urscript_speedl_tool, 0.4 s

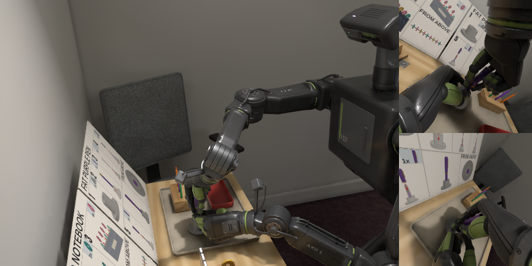R -52 646 939, 0 100 -1, -54 1 84, 3, tips 16 38 124, 23 53 125, 6 59 125, -10 43 56, -22 42 51. L -43 666 941, -53 27 80, 84 1 55, 0, tips 15 -41 122, 16 -62 125, 7 -45 63, -10 -43 56, -22 -42 51. Base. Camera 723, -3 41 91, 100 7 0

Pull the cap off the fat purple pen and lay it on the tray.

speedl(in_tool([-0.001, -0.001, -0.021, 0.00, 0.00, 0.00]), a=5) # right
rq_move(255) # right
set_thumb([0.000, 0.017, -0.008]) # right
set_index([-0.002, -0.005, -0.002]) # right
set_middle([0.001, -0.007, -0.004]) # right
set_ring([0.000, 0.000, 0.000]) # right
set_little([0.000, 0.000, 0.000]) # right
speedl(in_tool([-0.010, -0.001, 0.003, 0.00, 0.00, 0.00]), a=5) # left
rq_move(255) # left
set_thumb([0.000, 0.000, 0.000]) # left
set_index([0.000, 0.000, 0.000]) # left
set_middle([0.000, 0.000, 0.000]) # left
set_ring([0.000, 0.000, 0.000]) # left
set_little([0.000, 0.000, 0.000]) # left
set_base([0.000, 0.000, 0.000])
